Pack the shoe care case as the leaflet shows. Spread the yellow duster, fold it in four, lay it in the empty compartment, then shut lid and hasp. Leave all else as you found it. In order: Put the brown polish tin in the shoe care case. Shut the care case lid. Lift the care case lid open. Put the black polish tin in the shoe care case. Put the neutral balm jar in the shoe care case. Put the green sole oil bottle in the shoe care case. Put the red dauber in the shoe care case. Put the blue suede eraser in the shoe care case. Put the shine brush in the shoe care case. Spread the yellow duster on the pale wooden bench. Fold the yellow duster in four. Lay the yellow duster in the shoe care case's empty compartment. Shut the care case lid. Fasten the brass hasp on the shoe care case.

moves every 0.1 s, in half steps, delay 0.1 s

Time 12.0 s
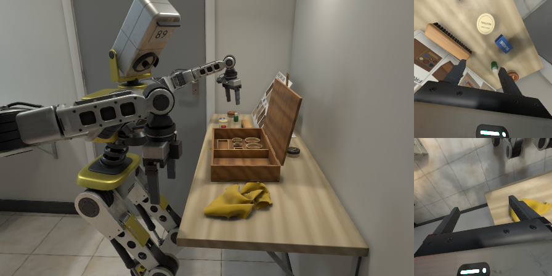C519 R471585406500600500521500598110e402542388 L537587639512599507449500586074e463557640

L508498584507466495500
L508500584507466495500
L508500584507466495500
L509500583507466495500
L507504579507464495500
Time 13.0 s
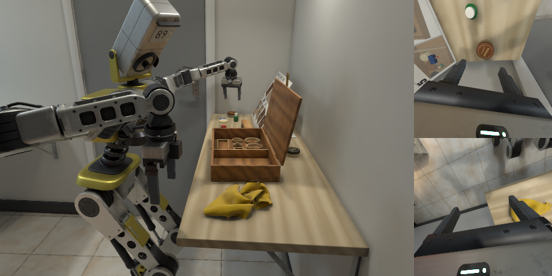C519 R471585406500600500521500598110e402542388 L541593680510597524408499540074e471554637

L503562505
L500536500
L500510500
hold
L500500500
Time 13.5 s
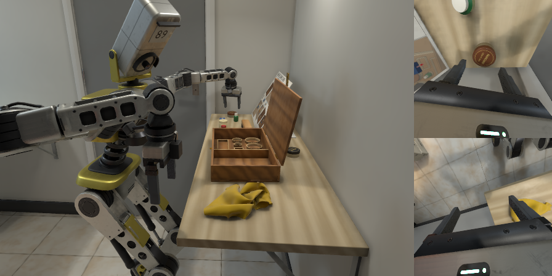C519 R471585406500600500521500598110e402542388 L541605683510597524408500540074e471555637

L500502500
L498506499
L500514497
L500526497
L498536499
L500532500
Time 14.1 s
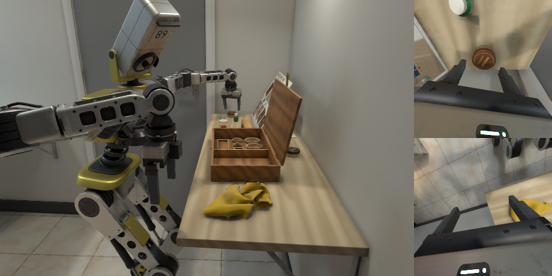C519 R471585406500600500521500598110e402542388 L541609683510597524408499540074e471555638

L500522500
L500514500
L500508500
hold
hold
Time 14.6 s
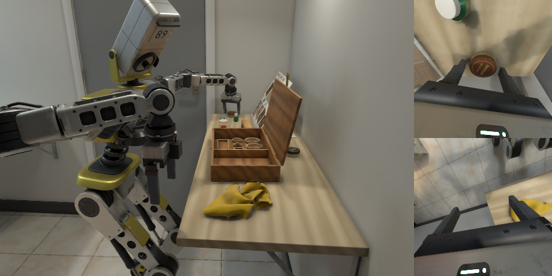C519 R471585406500600500521500598110e402542388 L541615683510597524408500540074e471556638

L500500500500500500473
hold
hold
hold
L500494500
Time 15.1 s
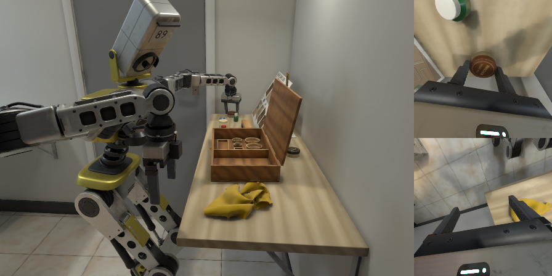C519 R471585406500600500521500598110e402542388 L541615683510597524408500540057e471556637

L500466500
L501436496
L501422483
L504424467500504500500
L506442448500516500500
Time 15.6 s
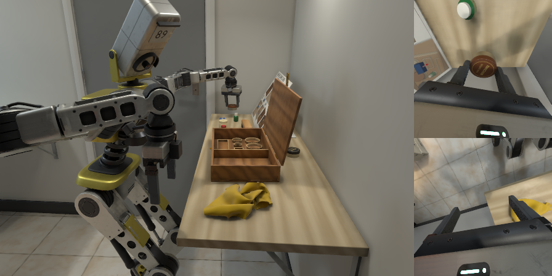C519 R471585406500600500521500598110e402542388 L541601680510597524408500540057e470555638

L508462431500528500500
L509482414500534500500
L509496401499536502500
L510500394499536502500
L510502394497536500500
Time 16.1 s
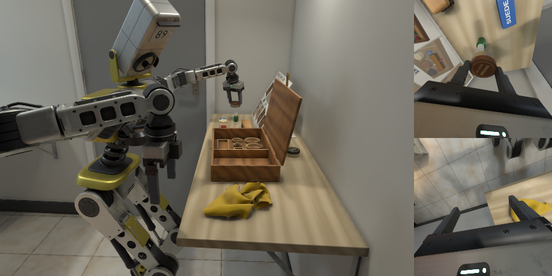C519 R471585406500600500521500598110e402542388 L543594658517596521423499564057e464556639

L510502394497536500500
L510502394499536502500
L511502392499536502500
L510500394498536499500
L510500394498536499500
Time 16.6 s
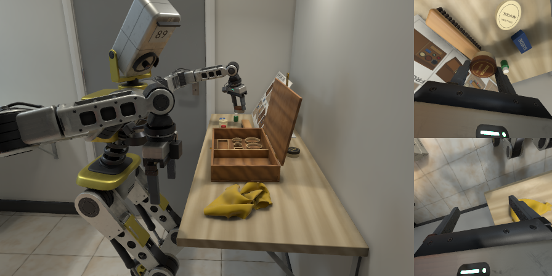C519 R471585406500600500521500598110e402542388 L546594629522596514449499586057e465555639

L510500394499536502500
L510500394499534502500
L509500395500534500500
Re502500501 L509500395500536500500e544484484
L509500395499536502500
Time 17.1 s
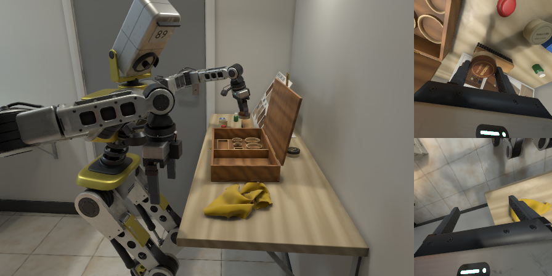C519 R471585406500600500521500598110e402542388 L548594599525597506481499598057e474554636

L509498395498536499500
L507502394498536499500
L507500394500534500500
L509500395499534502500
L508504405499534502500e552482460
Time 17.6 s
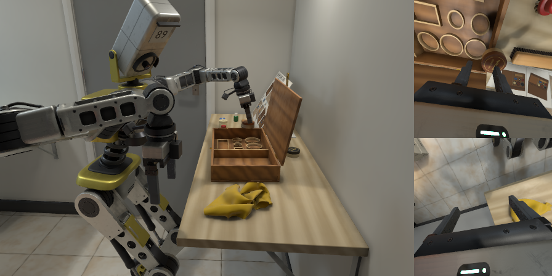C519 R471585406500600500521500598110e402542388 L550594570526597497515499599047e489550628

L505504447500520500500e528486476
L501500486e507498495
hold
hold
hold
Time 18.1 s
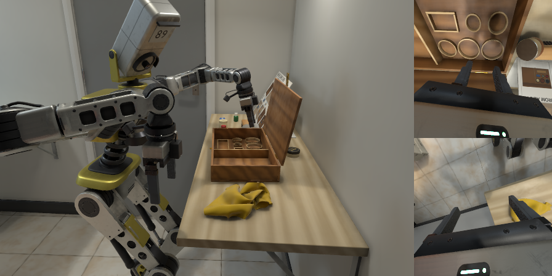C519 R471585406500600500521500598110e402542388 L551594560525597494526500596047e496548623

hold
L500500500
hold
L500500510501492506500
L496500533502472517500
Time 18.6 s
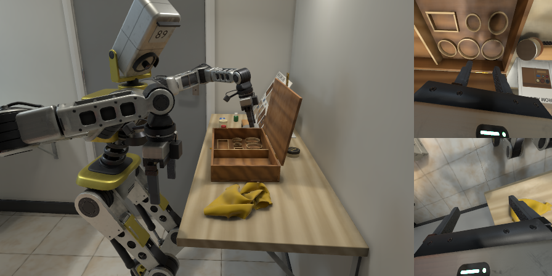C519 R471585406500600500521500598110e402542388 L551595561524597494526500597047e496548623

L495500547501454527510
L493502546496444533500
L492502540492440535517
L492500538491440536500
L492500538489440535508
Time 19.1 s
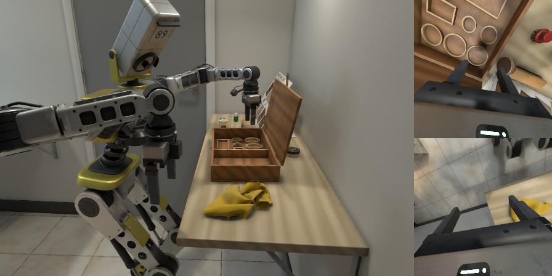C519 R471585406500600500521500598110e402542388 L549595572498600496478504597066e497548622

L494498539489440535500
L495498535486440533500e492500506
L497498529478442526500
L500496526471442520500
L501496524468440517500
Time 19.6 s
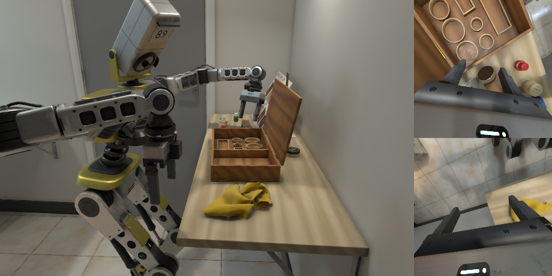C519 R471585406500600500521500598110e402541388 L548594581477593471428503569074e495549624

L504498524466440516500
L506498521466440516500
L508500519469442516500
L506506518472448515500
L504516514477460512500
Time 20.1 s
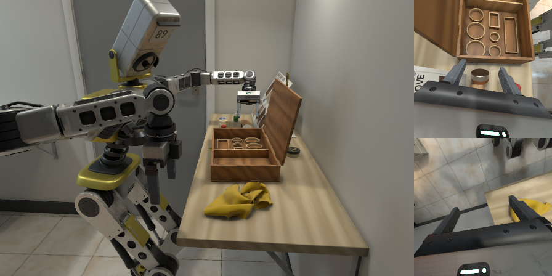C519 R471585406500600500521500598110e402541388 L549594587491575435402503518074e484554632

L503532513488478505500
L500538510
L501524506
hold
hold
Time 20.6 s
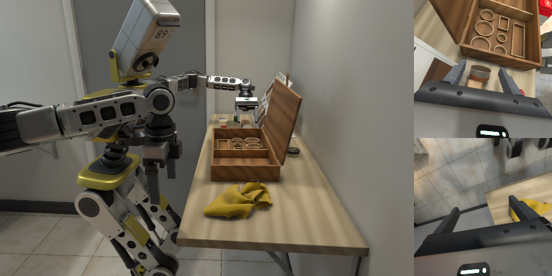C519 R471585406500600500521500598110e402541388 L550600590498569428400500503074e479556634

L500518500511500499500
L500536500521498499500
L498542499516498500500
L498540499
L500532500
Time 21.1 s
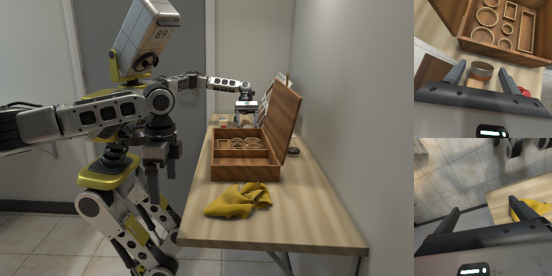C519 R471585406500600500521500598110e402541388 L550608590499576435400500503074e479557634

L502522501
L500514500
L500508500
L500504500
hold
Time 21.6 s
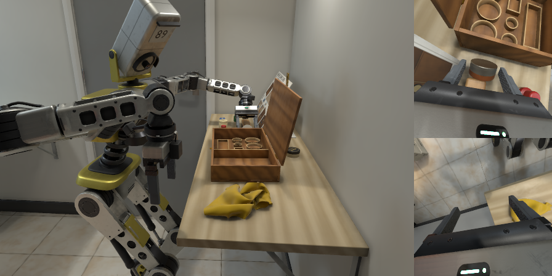C519 R471585406500600500521500598110e402541388 L550612590499576435400500503074e480558634

L500500500502500501473
hold
L500500500
hold
L500500500501500498500
L500496500511500499500
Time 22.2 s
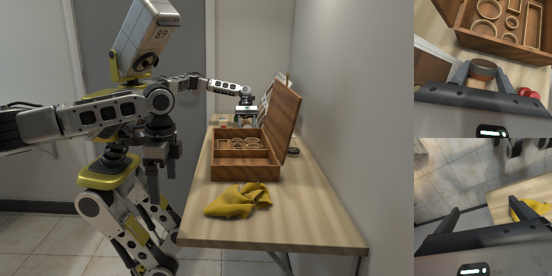C519 R471585406500600500521500598110e402541388 L550612590498577436400500503056e480558634

L501494498521500499500
L503494497530500499500
L502498494534500500500
Re500500500 L502500494537500499500e516484493
L501502496537500499500
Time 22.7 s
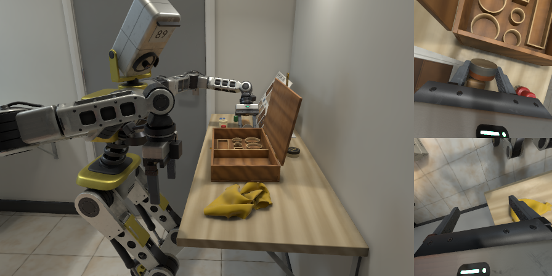C519 R471585406500600500521500598110e402541388 L550612589499589454400500503056e481556633

L501502496534500500500
L501506496531500500500
L501506498526500500500
L501504498518500500500
L500504500510500500500
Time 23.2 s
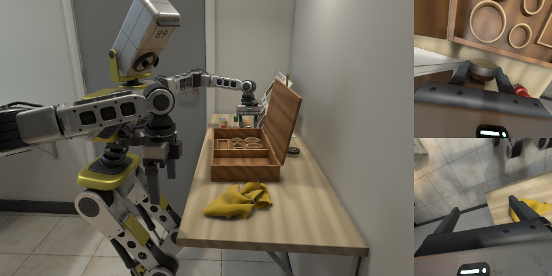C519 R471585406500600500521500598110e402541388 L550613588500599483400500502056e487553630

L500502500504500501511
L500502500
hold
hold
L500500500498500499500
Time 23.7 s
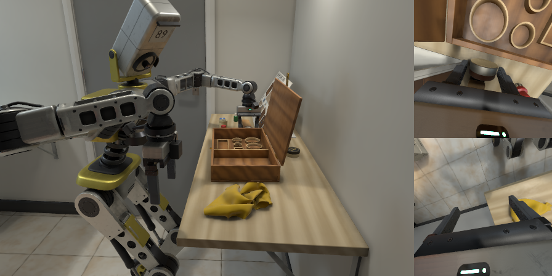C519 R471585406500600500521500598110e402541388 L550613588499599488400500502067e488553629

L500500500487500500500
L500498503474500500500
L500500503467500499500
L500500503466500500500
L500500503463500501500
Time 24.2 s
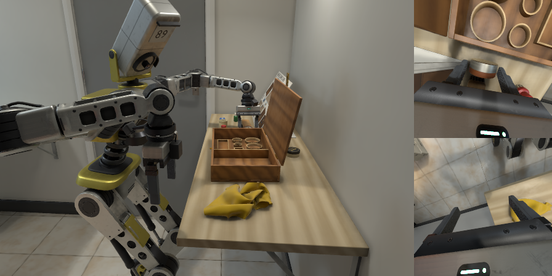C519 R471585406500600500521500598110e402541388 L550613588500596472400500502067e484555632

L500500503463500501500
L499500504463500501500
L500498503463500501500
L500500503463500501500
L500500503465500502500
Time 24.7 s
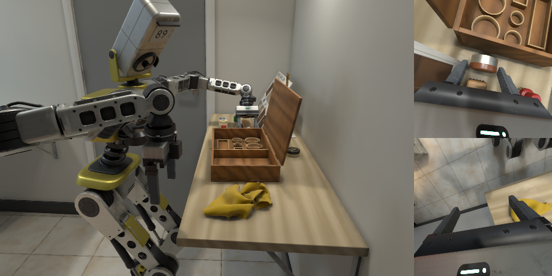C519 R471585406500600500521500598110e402541388 L550613589499581441400500502067e481557633

L500500503472500500500
L500500503480500499500
L499500502489500501500
L500500500
hold
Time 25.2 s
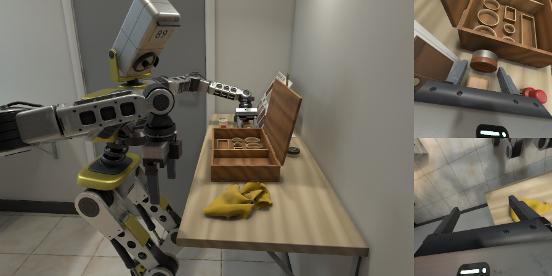C519 R471585406500600500521500598110e402541388 L550613590498564424400500502067e482559633

hold
L500500497
L498500496503500500480
hold
hold
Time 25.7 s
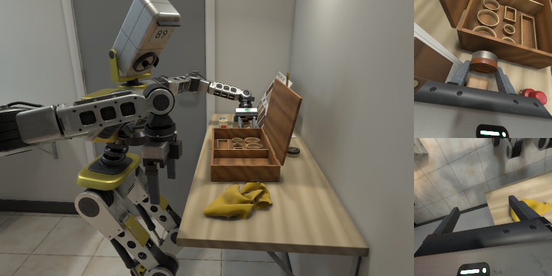C519 R471585406500600500521500598110e402541388 L550613589498565424400500502057e482559633

hold
L500494500
L500464500
L500430497
L499412492
L500414484503502500500
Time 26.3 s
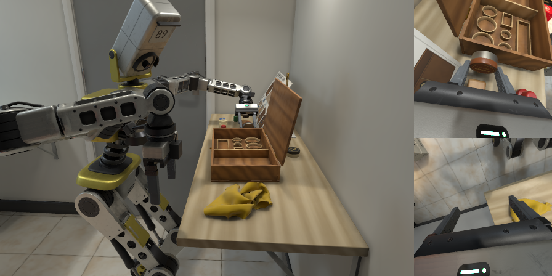C519 R471585406500600500521500598110e402541388 L550605589498565424400500502056e480558634

L498436477515516494500
L495460472533528488500e526478485
L495480465545538483500e538476479
L495492462552544481500e546472473
L496502458555546481500e550478468
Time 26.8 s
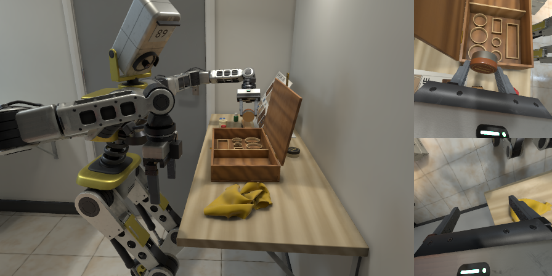C519 R471585406500600500521500598110e402541388 L549590584493578438402505517056e484553632

L497502453556546479500e551476464
L498504452553546476500e547472461
L501502452550546471500
L505500450543546463500
L508500447535546454500
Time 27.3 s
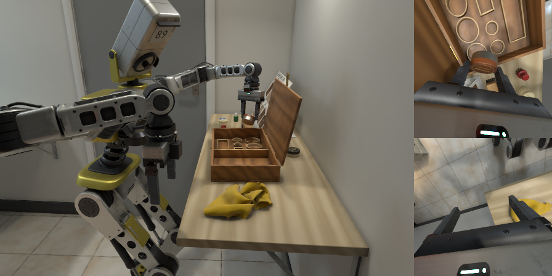C519 R471585406500600500521500598110e402542388 L549591570499600493423503564056e497546622

L511500446531546450500
L511498446531546450500
L511504449531546450500
L510512456530544452500
L507528464520532467500
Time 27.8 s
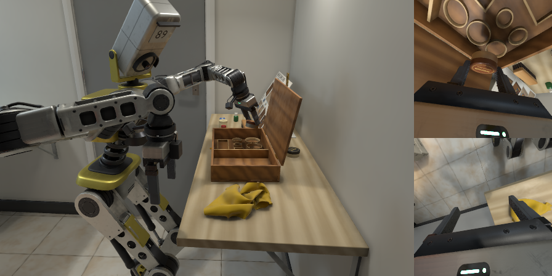C519 R471585406500600500521500598110e402542388 L551591555546587515461505592056e503543615

L503544471511516483500
L501554483505506494500e518516481
L499554492e512516489
L500534497e506512492
hold
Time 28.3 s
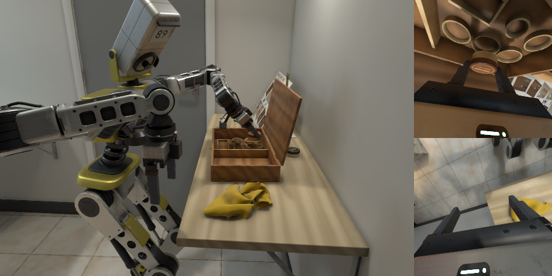C519 R471585406500600500521500598110e402541388 L552603549563577515477500597056e508547610

hold
hold
L500518500
L501536498
L501534498
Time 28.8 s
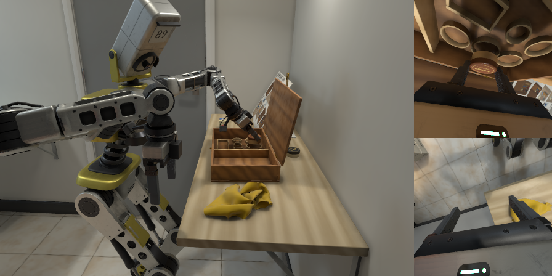C519 R471585406500600500521500598110e402542388 L552606549562577515476500597056e508548610

L501524498
L500514500
L500508500
L500504500
hold
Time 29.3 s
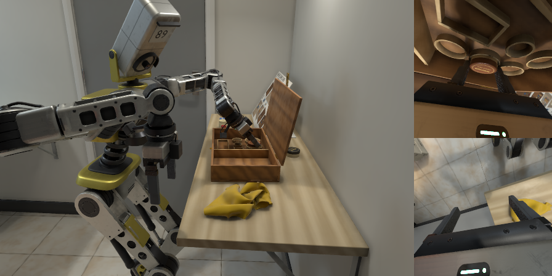C519 R471585406500600500521500598110e402542388 L553612548562577515476500597056e509551609

hold
R520488527498500496500 L500502500500500500510
R539478550499498492500 L500500500500500500507
R540480552499498492500e603606473 L500484500
R534482544499500492500e593574488 L499466502
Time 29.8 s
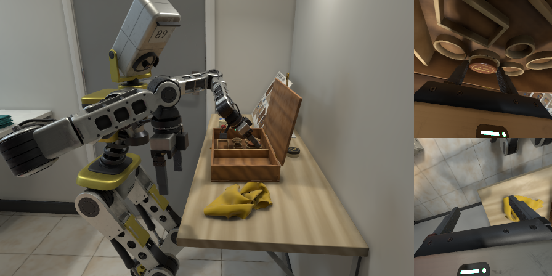C519 R477582413504600500520500598110e411550385 L553612548562577515476500597063e509552609

R531480541499500492500e577528498 L500458503
R536478548498498490493e570502500 L500454510
R547474562497498487500e586490506 L497442523499500504500
R557466576497498482490e601484513 L492440540497500510500
R560462581497496479500e600470520 L488456558495500522500
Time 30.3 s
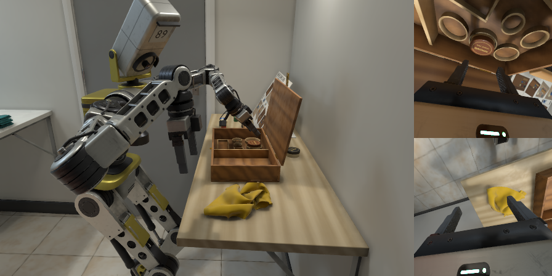C519 R488576427514599497519500598093e434559384 L552598552561578514477500597063e506546613

R562462582498496480490 L484476573494500529500
R563464581498498480500e577442532 L482490584492500532500
R563464581497498479489e559422533 L479498592490500534500
R562460582498496477500e555424540 L479496594492500532500
R563462583498496477490e551424548 L479496594493500531500
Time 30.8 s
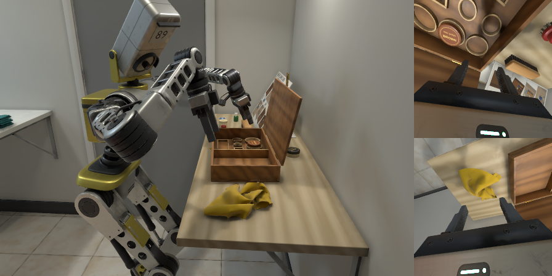C519 R505565450533594494517500599072e458546392 L547593574536593508477501597063e489547628

R563462581498496477500e546428554 L479500594493500533500
R563460581498496477490e550446559 L479498592493500533500
R563460581499496479500e553460565 L479498582493500533500
R565462582498496477500 L484504570494498529500
R565460582498496475500 L488514555498498519500
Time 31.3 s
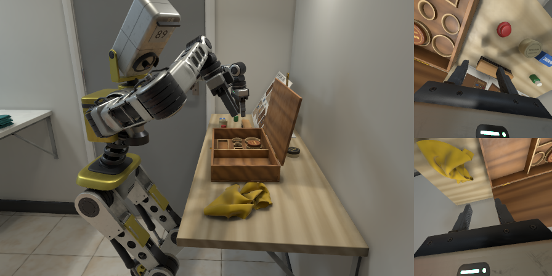C519 R522555472551586493514500599052e473529408 L541593598506600501477501597063e478551635

R563460583499496473500 L491516539500500510500
R562458582499496473500 L496508520
R563460581499496473500
R565458582500494472500
R563458583500494472500
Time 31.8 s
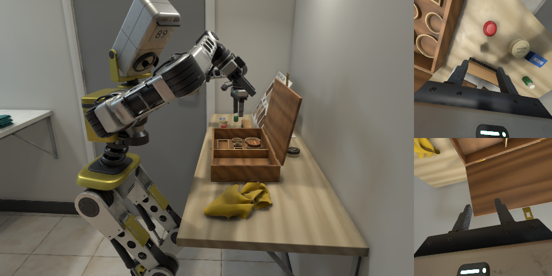C519 R540544495571570492511500599052e484521429 L540595605500600500477500597063e476552636

R563458581499496473500
R563458581497496472500
R562458582499494470500
R558464577499494473500
R549482564499496479500
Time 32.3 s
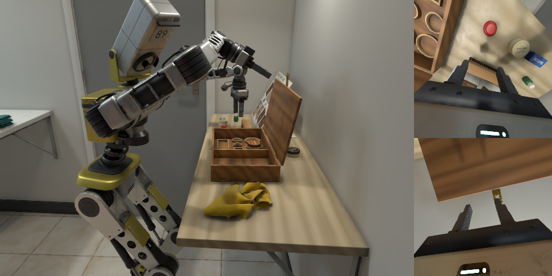C519 R557533518587550494507500600052e489517451 L540595605500600500476500597063e476552636

R534494544499498486500
R517500520
hold
hold
hold
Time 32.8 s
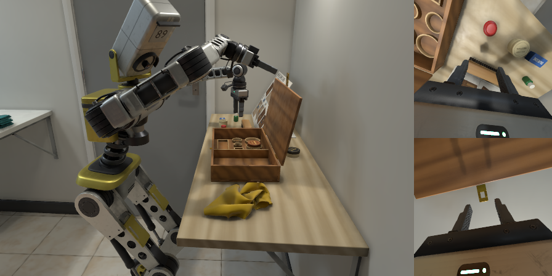C519 R563531526590542495506501600052e489518461 L540595605500600500477500597063e476552636

R530514499501500498497
R557526497501500498493
R559528497
R547520497500500500495
R530514499
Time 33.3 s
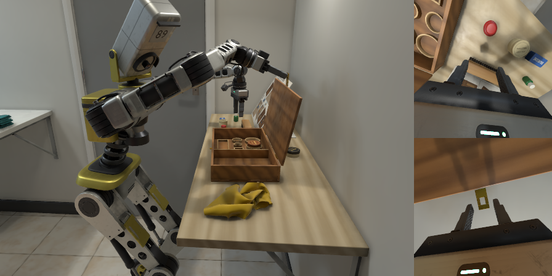C519 R573536525591542495506500600040e491522463 L540595605500600500476500597063e476552636

R520510498
hold
R503500500
R500500500500498500484
hold
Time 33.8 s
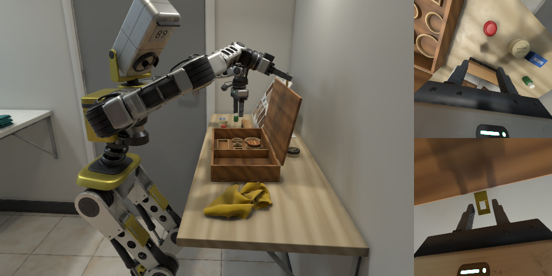C519 R577538525591542495506500600027e492525465 L540595605500600500476500597063e476552636

R497500500
R487498500499500504500
R470498501500500510500
R443496503500500518500
R417498504501500527500
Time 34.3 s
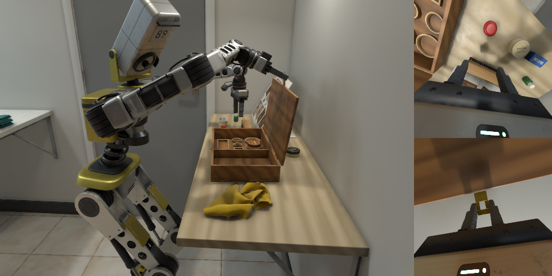C519 R572537525588547495505500600026e492523464 L540595605500600500476500597063e476552636

R401506504502500533500
R395512504502500535500
R397522506502500535500e496494492
R400530505502500535500e501502493
R401540504502500535500e504506493 L500500500
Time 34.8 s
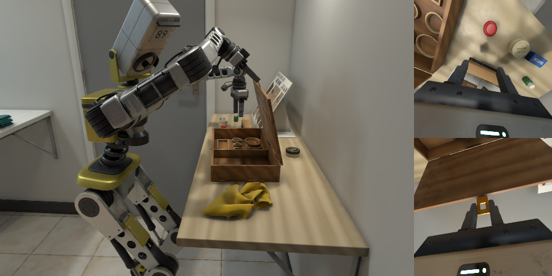C519 R545541527571571496505500600026e489518461 L540595605500600500476500597063e476552636

R405546505502500535500e501500493
R408554504502500535500e498498493
R412562505502500535500e498496493
R419570503502500535500e502504491
R425576503502500535500e512520495
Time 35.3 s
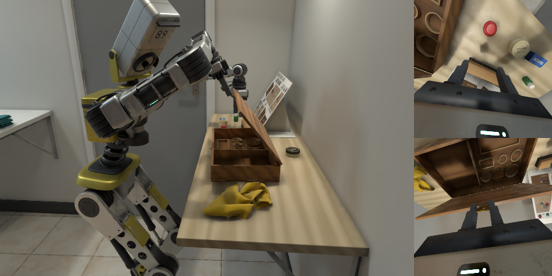C519 R519555528545589498505500600026e489518459 L540595605500600500476500597063e476552636

R432584504502502535500
R438590503502502535500
R448594504502500535500
R456596503503500534500
R467590502503502531500
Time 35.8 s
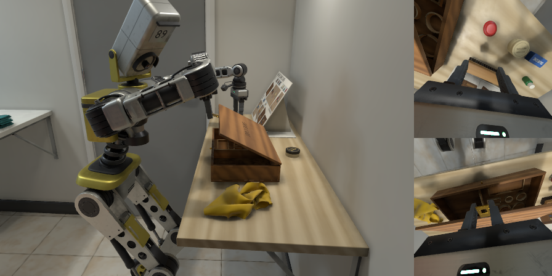C519 R502579529514599499505500600026e494528458 L540595605500600500476500597063e476552636

R476580501501500527500
R486568501501500524500
R492556501502500520500
R496544502501500514500
R499536502501500511500
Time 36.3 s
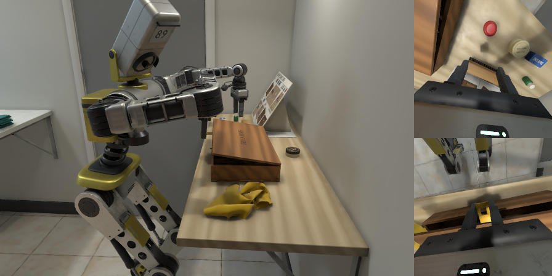C519 R496597529492600500505500600026e498543457 L540595605500600500476500597063e476552636

R502528501501500508500
R503522500501500506500
R503516500500500503500
R503514500502500504500
R503512500502500504500
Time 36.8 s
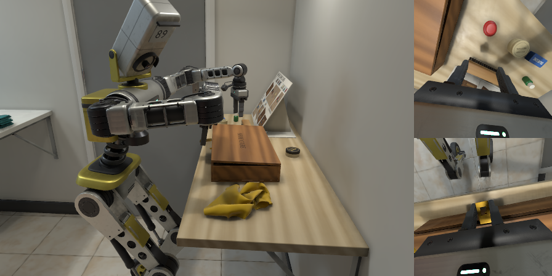C519 R495604529485599500505500600026e499549457 L540595606500600500476500597063e476552636

R504512501500500503500
R504510501
R504510501500500500500
hold
hold
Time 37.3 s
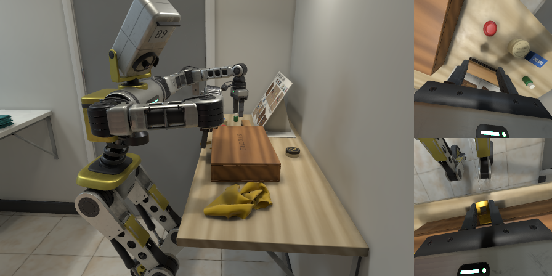C519 R495607529483598501505500600026e499551457 L540595605500600500476500597063e476552636

hold
L519500471500502497500
L540500442501504496500
L551500426501506496500
L555500421501508493505
